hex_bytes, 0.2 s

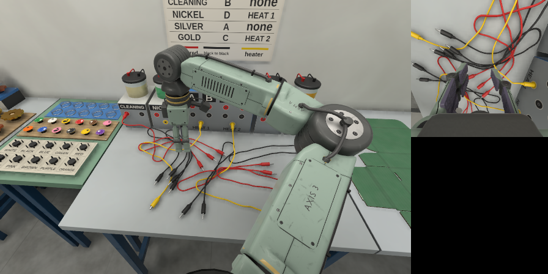R -71 412 447, 2 100 -1, -1 1 100, 48. Base. Camera 1300, 0 66 75, 100 0 0

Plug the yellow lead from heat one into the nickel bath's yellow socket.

8017FF8097FB7EF2BF996800800800
